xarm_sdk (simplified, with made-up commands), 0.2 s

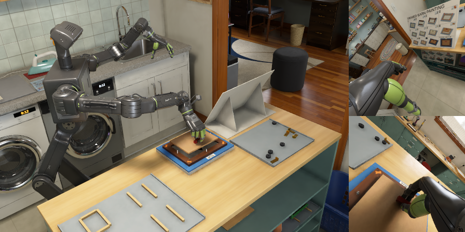R 649 -221 90, 0 0 -100, 57 -82 0, 8, tips 14 35 124, 23 58 126, 5 58 125, -10 43 56, -22 42 51. L 508 340 330, 0 0 -100, -100 0 0, 96, tips 15 12 123, 21 -106 124, 4 -106 125, -13 -107 122, -28 -104 102. Base. Camera 480 -1636 1061, 3 86 -50, 100 -7 -6
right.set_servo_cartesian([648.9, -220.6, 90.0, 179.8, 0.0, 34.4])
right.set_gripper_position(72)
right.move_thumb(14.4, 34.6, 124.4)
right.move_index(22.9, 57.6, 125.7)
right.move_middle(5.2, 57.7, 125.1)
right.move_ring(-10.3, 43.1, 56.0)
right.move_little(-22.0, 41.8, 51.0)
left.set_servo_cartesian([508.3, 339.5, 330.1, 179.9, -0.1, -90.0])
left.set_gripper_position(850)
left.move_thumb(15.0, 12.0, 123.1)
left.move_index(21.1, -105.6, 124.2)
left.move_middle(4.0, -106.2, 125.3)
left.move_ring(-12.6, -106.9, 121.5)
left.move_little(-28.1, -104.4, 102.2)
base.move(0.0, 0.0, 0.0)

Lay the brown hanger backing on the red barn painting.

right.set_servo_cartesian([649.3, -221.0, 88.6, 180.5, 0.1, 34.4])
right.set_gripper_position(0)
right.move_thumb(16.8, 62.6, 112.3)
right.move_index(21.2, 42.8, 119.9)
right.move_middle(5.0, 45.2, 119.0)
right.move_ring(-10.7, 42.7, 55.6)
right.move_little(-21.3, 41.0, 51.6)
left.set_servo_cartesian([508.2, 339.7, 330.1, 179.8, -0.1, -90.0])
